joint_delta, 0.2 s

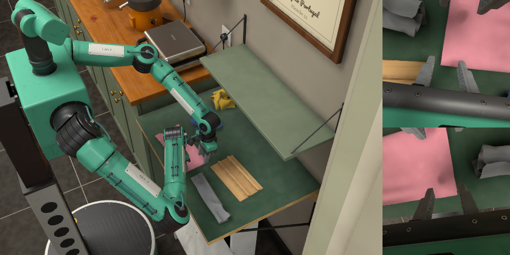R joints 34 40 -68 115 40 -84 66, 451 -151 46, 14 6 -99, 0 -100 -6, 42. L joints 77 -14 -119 53 102 -67 -113, 547 -159 47, -15 4 -99, 0 100 4, 40. Torso joints 764. Base. Camera 25 -1251 1504, 28 63 -72, 89 -45 -5

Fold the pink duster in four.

R500497500488511499493500 L493498499493497502497500
